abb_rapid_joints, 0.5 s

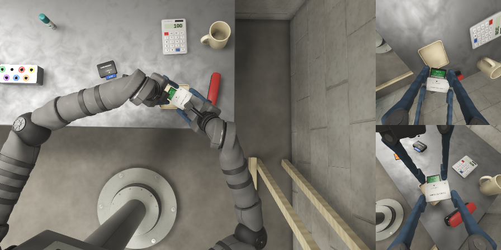R joints 57 42 -48 95 -126 83 -64, 645 -151 132, 36 54 -76, 93 -25 26, 68. L joints 80 4 -72 66 -141 101 101, 656 -77 133, 21 -23 -95, 93 -24 26, 49. Camera 489 -200 1102, 8 2 -100, 31 -95 0
T_ROB_R: MoveAbsJ [57.1,42.0,-48.3,94.9,-126.1,82.8,-63.7], vmax, fine, tool0;
T_ROB_R: g_MoveTo 68.3;
T_ROB_L: MoveAbsJ [80.0,4.4,-71.6,65.5,-141.3,101.1,100.6], vmax, fine, tool0;
T_ROB_L: g_MoveTo 49.0;

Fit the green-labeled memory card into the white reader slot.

T_ROB_R: g_MoveTo 58.7;
T_ROB_L: MoveAbsJ [79.3,6.8,-71.4,66.4,-140.8,100.4,99.3], vmax, fine, tool0;
T_ROB_L: g_MoveTo 49.3;
